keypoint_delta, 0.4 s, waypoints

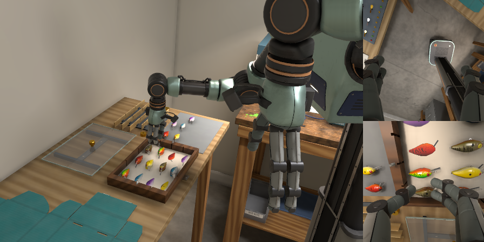R -46 694 1166, 3 99 11, -38 11 -92, 25, tips 0 -22 145, 12 20 147, -12 20 146. L 150 303 439, 0 100 0, -9 0 100, 126, tips 0 75 145, 12 -74 147, -12 -74 147. Base. Camera 763, 3 46 89, 100 -7 0

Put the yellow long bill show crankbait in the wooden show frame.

R538500575533502461476498505t500501500i500500500m500500500 L500500500 B500500500
